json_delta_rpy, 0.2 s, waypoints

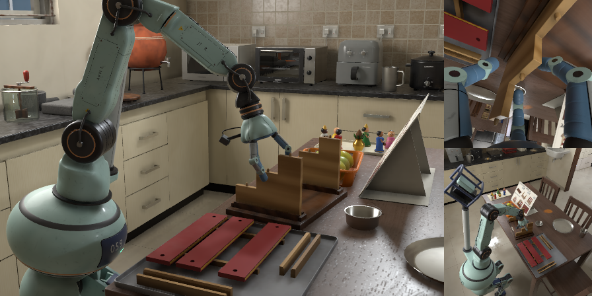R 473 39 882, 34 -8 -94, 27 96 2, 61, tips 0 -39 147, 33 19 147, -33 19 147. Base. Camera 748 -1240 1261, -29 93 -24, 95 30 -1

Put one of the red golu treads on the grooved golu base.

{"arm": {"position": {"x": -22.3, "y": 0.3, "z": 27.0}, "rotation": {"roll": 0.7, "pitch": 0.1, "yaw": -2.0}, "grip": 0.63, "thumb": {"thumb_x": 0.0, "thumb_y": -14.2, "thumb_z": -0.1}, "index": {"index_x": 13.2, "index_y": 6.9, "index_z": -0.1}, "middle": {"middle_x": -13.0, "middle_y": 6.9, "middle_z": -0.1}}}
